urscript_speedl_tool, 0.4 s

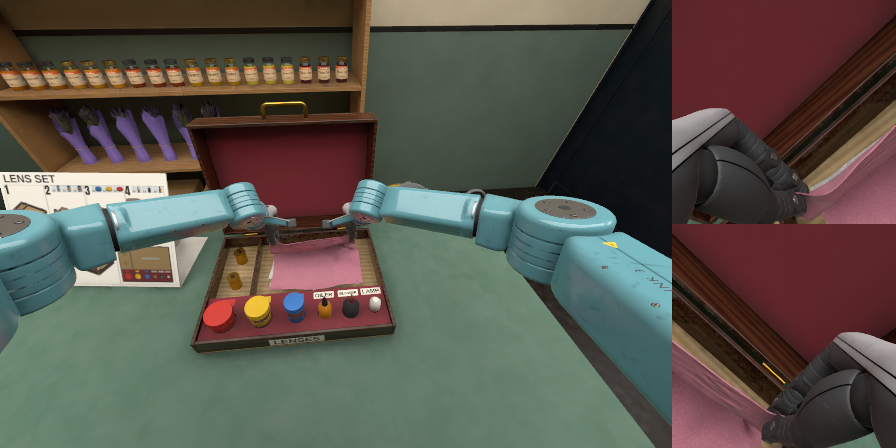R 40 497 503, 0 100 0, -10 -1 100, 0, tips 13 39 125, 19 51 126, 4 49 124. L -167 489 482, 1 100 0, 10 0 -100, 0, tips 15 -41 125, 23 -47 125, 5 -47 126. Base. Head -5 42. Camera 595, 0 67 74, 100 0 0

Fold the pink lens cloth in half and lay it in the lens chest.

speedl(in_tool([0.001, -0.058, 0.041, 0.00, 0.00, 0.00]), a=5) # right
rq_move(255) # right
set_thumb([0.000, 0.000, 0.000]) # right
set_index([0.000, 0.000, 0.000]) # right
set_middle([0.000, 0.000, 0.000]) # right
speedl(in_tool([-0.001, 0.061, 0.044, 0.00, 0.00, 0.00]), a=5) # left
rq_move(255) # left
set_thumb([0.000, 0.000, 0.000]) # left
set_index([0.000, 0.000, 0.000]) # left
set_middle([0.000, 0.000, 0.000]) # left
set_base([0.000, 0.000, 0.000])
set_head([0.00, 0.00])
